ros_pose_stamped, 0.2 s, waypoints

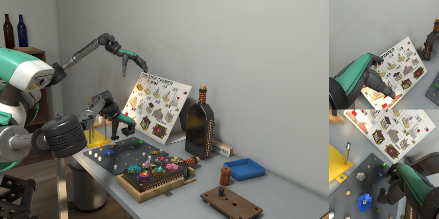R 551 -33 68, 1 0 -100, 87 49 1, 22, tips 16 21 106, 17 73 108, 7 43 74, -10 40 66, -22 39 60. L 666 265 296, 20 -31 -93, -98 -4 -19, 96, tips 15 12 123, 21 -106 124, 4 -106 125, -13 -107 122, -28 -104 102. Base. Camera 354 -1146 555, 31 90 -30, 95 -31 4
right_pose: {position: {x: 0.5508, y: -0.0331, z: 0.0682}, orientation: {x: 0.504, y: 0.864, z: 0.001, w: 0.005}}
right_gripper: {position: 0.0218}
right_thumb: {thumb_x: 0.0164, thumb_y: 0.0213, thumb_z: 0.1060}
right_index: {index_x: 0.0166, index_y: 0.0727, index_z: 0.1079}
right_middle: {middle_x: 0.0067, middle_y: 0.0435, middle_z: 0.0737}
right_ring: {ring_x: -0.0095, ring_y: 0.0400, ring_z: 0.0657}
right_little: {little_x: -0.0216, little_y: 0.0393, little_z: 0.0598}
left_pose: {position: {x: 0.6659, y: 0.2645, z: 0.2960}, orientation: {x: 0.699, y: -0.690, z: 0.182, w: 0.042}}
left_gripper: {position: 0.0960}
left_thumb: {thumb_x: 0.0151, thumb_y: 0.0120, thumb_z: 0.1231}
left_index: {index_x: 0.0211, index_y: -0.1057, index_z: 0.1242}
left_middle: {middle_x: 0.0040, middle_y: -0.1062, middle_z: 0.1253}
left_ring: {ring_x: -0.0125, ring_y: -0.1069, ring_z: 0.1215}
left_little: {little_x: -0.0281, little_y: -0.1044, little_z: 0.1022}
base: {forward: 0.0000, left: 0.0000, turn_left: 0.000}

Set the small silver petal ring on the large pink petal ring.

right_pose: {position: {x: 0.5299, y: 0.0072, z: 0.0541}, orientation: {x: 0.521, y: 0.853, z: 0.002, w: 0.002}}
right_gripper: {position: 0.0216}
right_index: {index_x: 0.0166, index_y: 0.0728, index_z: 0.1079}
right_middle: {middle_x: 0.0067, middle_y: 0.0436, middle_z: 0.0730}
right_ring: {ring_x: -0.0095, ring_y: 0.0399, ring_z: 0.0657}
right_little: {little_x: -0.0213, little_y: 0.0393, little_z: 0.0590}
left_pose: {position: {x: 0.6656, y: 0.2648, z: 0.2958}, orientation: {x: 0.699, y: -0.690, z: 0.182, w: 0.042}}
base: {forward: -0.0001, left: 0.0000, turn_left: 0.000}
